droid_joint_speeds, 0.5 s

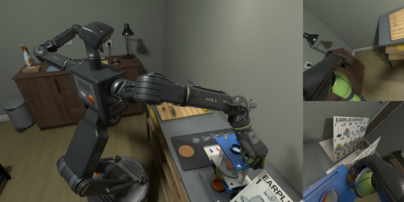R joints 38 131 -68 88 87 -60 77, 118 -769 275, 0 3 -100, -23 -97 -3, 17, tips 15 31 124, 24 64 125, 6 62 125, -10 40 61, -21 40 55. L joints 62 115 -35 112 109 -75 7, 312 483 385, 0 0 -100, -100 0 0, 96, tips 15 12 123, 21 -106 124, 4 -106 125, -13 -107 122, -28 -104 102. Torso joints 396. Base. Camera -415 -793 815, 61 57 -55, 67 -74 -3

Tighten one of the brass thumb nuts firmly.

[-0.78, -0.45, 0.67, -0.84, 0.31, -1.11, 1.21, 0.98, 0.000, 0.001, -0.002, 0.000, 0.000, 0.000, 0.000, 0.000, 0.000, 0.000, 0.002, -0.008, -0.001, 0.000, -0.004, 0.00, 0.00, 0.00, 0.00, 0.01, -0.01, 0.00, 0.00, 0.000, 0.000, 0.000, 0.000, 0.000, 0.000, 0.000, 0.000, 0.000, 0.000, 0.000, 0.000, 0.000, 0.000, 0.000, -0.002, 0.000, 0.000, 0.000]
